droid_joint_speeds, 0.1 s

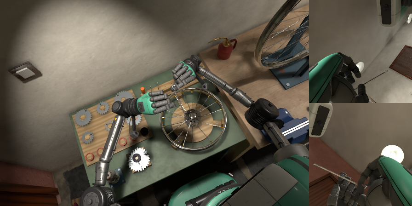R joints 68 15 -50 60 5 90 71, 460 15 485, -36 92 16, -37 -30 88, 0, tips 17 39 107, 19 52 108, 7 44 64, -10 42 58, -22 41 52. L joints 78 42 -73 86 18 77 59, 420 21 464, -20 -98 -5, 45 -4 -89, 6, tips 17 -32 106, 18 -62 108, 6 -43 74, -10 -40 66, -22 -39 60. Torso joints 330. Base. Camera 138 137 1181, 40 -6 -91, -40 -91 -11

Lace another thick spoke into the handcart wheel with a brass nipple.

[0.00, 0.00, 0.00, -0.01, 0.00, 0.01, 0.00, 1.00, 0.000, 0.000, 0.000, 0.000, 0.000, 0.000, 0.000, 0.000, 0.000, 0.000, 0.000, 0.000, 0.000, 0.000, 0.000, -0.06, -0.20, 0.03, -0.06, 0.03, -0.03, -0.12, 0.94, 0.000, 0.000, 0.000, 0.000, 0.000, 0.000, 0.000, 0.000, 0.000, 0.000, 0.000, 0.000, 0.000, 0.000, 0.000, 0.000, 0.000, 0.000, 0.00]
